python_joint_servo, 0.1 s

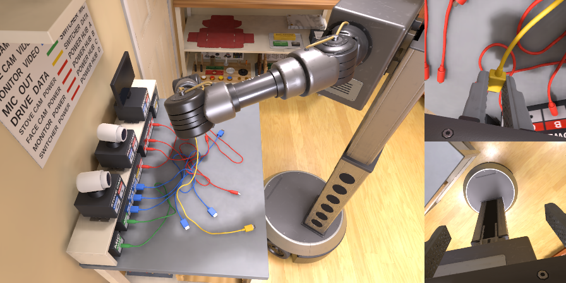R joints 141 23 -80 131 -74 54 -149, 293 -119 513, 0 0 -100, 0 -100 0, 110. L joints 77 59 -106 109 -49 -28 126, 498 375 68, 34 -4 -94, 11 99 0, 17. Torso joints 891. Base. Camera -53 916 924, 39 -50 -78, -80 -60 -1
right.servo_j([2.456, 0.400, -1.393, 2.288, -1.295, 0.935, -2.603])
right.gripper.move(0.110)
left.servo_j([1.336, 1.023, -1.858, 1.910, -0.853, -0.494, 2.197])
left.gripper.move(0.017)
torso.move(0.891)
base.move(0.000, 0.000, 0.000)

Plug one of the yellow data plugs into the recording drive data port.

right.servo_j([2.454, 0.400, -1.393, 2.289, -1.294, 0.935, -2.603])
left.servo_j([1.318, 0.874, -1.815, 1.796, -0.929, -0.585, 2.487])
left.gripper.move(0.000)
